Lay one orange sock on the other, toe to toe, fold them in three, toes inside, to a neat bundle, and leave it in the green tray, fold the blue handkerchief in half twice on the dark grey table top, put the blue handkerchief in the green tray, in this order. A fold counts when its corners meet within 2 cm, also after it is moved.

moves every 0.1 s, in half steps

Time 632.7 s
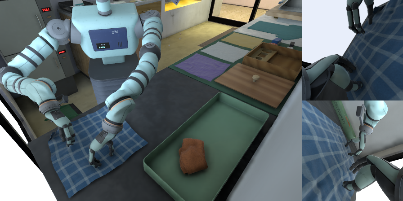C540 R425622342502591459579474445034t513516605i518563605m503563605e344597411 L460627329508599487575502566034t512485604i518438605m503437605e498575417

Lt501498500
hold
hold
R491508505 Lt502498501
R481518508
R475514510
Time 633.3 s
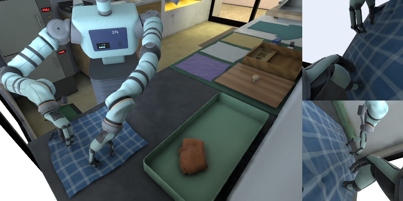C540 R422624343502591459579474445034t513516605i518563605m503563605e342598413 L460627329509599487575502566034t512484605i518437605m503437605e498575417

R472506510 Lt502498500
R472500510
R473496511 L504504505
R473498511
R472498510 Lt502498500
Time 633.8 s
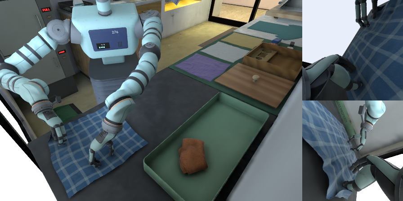C540 R414625346502591459579474445034t513516605i518563605m503563605e335596418 L460627329509599487575502566034t512484605i518437605m503437605e498575417

R472498510
R473498508500502500500
R472500507500506500500
R472498507500506500500
R472498507500506500500
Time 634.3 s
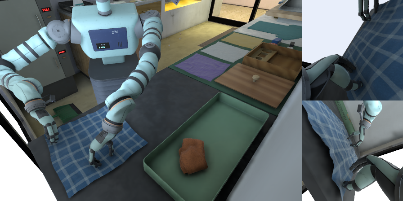C540 R406625347501591459578474443034t513516605i518563605m503563605e329593423 L460627329509599487575502566034t512484605i518437605m503437605e498575417

R472496507500508500500
R475484510500506500500
R480472513503502500500
R495462519507490502500
R513456523512478506500
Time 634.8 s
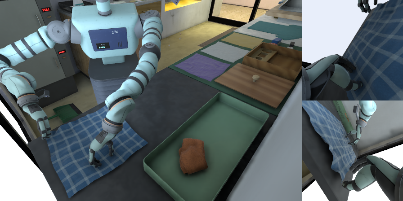C540 R401621351500592461577475442034t513516605i518563605m503563605e324586426 L460627329509599487575502566034t512484605i518437605m503437605e498575417

R530466522517470509500 Lt503498499
R541480519524464511500
R546486517527460512500
R548488518527456512500 Li500501500
R546488520523452510500 Lt502498500
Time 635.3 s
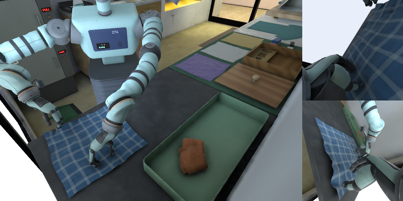C540 R411616356500598482595494469034t513516605i518563605m503563605e331579415 L460627329508599487575502566034t513484604i518437605m503437605e499575417

R543490519519448508500
R539494520515444506500
R538496519510440503500
R536496517508440501500 Lt502497501
R534496517507440502500
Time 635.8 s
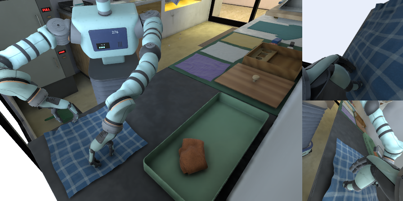C540 R421614362501600495597500522034t513516605i518563605m503563605e346581404 L460627329508599487575502566034t513484604i518438605m503437605e499575417

R534496517507440502500 Lt501497501
R534496517507442502500
R528498513504452502500 Lt501498500
R520498509504464502500
R512496506503480500500 Li500499500
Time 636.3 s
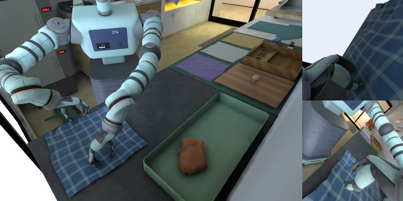C540 R429614366501600501575499566034t513516605i518563605m503563605e361581397 L460627329509599487575502566033t513483605i518438605m503437605e498575417

hold
R501498502 Lt501499500
hold
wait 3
R500500503
Lt500499499
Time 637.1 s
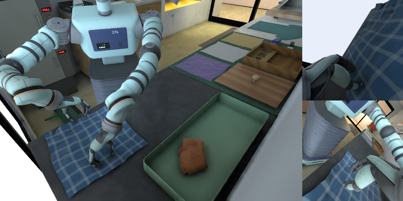C540 R429614366501600501574498568034t513516605i518563605m503563605e361581397 L460627329509599487575502566034t513484605i518437605m503437605e498575417

R501498502
hold
hold
R501516502 Lt500499500
R500536500
R500544500
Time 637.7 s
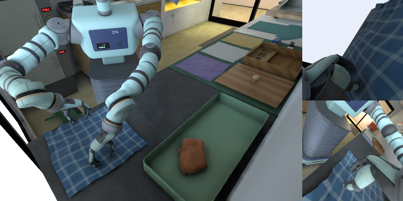C540 R429618366501600501574498568034t513516605i518563605m503563605e362583397 L460627329508599487575502566034t513484604i518437605m503437605e499575417

R500544500 Lt500499501
R500540503 Lt500498501
R501530502
R501516502
hold
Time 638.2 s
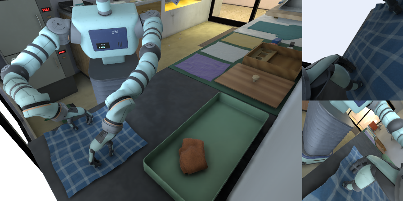C540 R429627366501600501574498568034t513516604i518563605m503563605e362588398 L460627329509599487575502566033t512483605i518437605m503437605e498575417

hold
hold
Rt500505500i500496500m500495500 Lt501494500i500505500m500505500
hold
Ri500496500m500495500 Li500505500m500505500
Rt500505500i500496500m500495500 Lt500493499i500505500m500505500
